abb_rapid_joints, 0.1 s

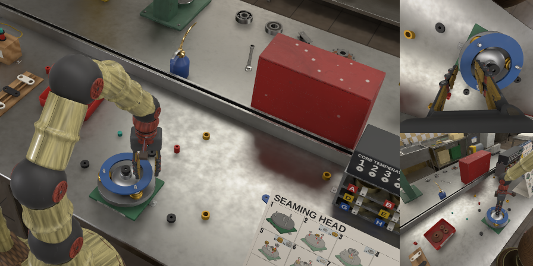R joints -17 -2 37 110 0 35 -27, 445 124 109, 0 0 -100, -69 72 0, 46. Torso joints 268. Base. Camera -287 -689 1467, 52 44 -73, 68 -73 5
MoveAbsJ [-16.6,-1.6,36.7,109.6,0.1,35.2,-27.1], vmax, fine, tool0;
g_MoveTo 45.9;
Set_torso [268.3];
Set_base [0.0,0.0,0.0];

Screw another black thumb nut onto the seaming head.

MoveAbsJ [-16.4,-3.2,35.3,109.9,0.7,37.7,-28.7], vmax, fine, tool0;
Set_base [-0.1,-0.1,0.0];
